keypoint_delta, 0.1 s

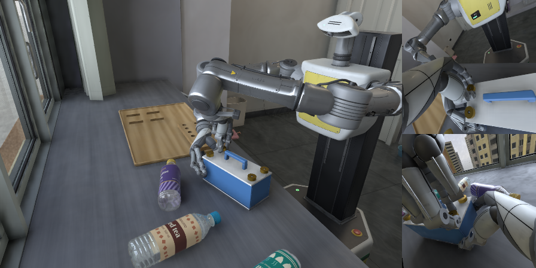R 48 481 755, 53 57 -62, -76 0 -65, 86, tips 10 1 134, 26 107 137, 8 99 136, -11 46 60. L 69 414 768, -1 100 1, -42 0 -91, 16, tips 16 -36 134, 26 -67 135, 7 -68 135, -11 -47 60. Base. Camera 521, 0 43 90, 100 0 0

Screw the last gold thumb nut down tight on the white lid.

R501500500487500491510499510t495531499i500493502m499479497r500500500 L498499501507500514499500485t500485495i498508497m500508497r500501500 B500500500
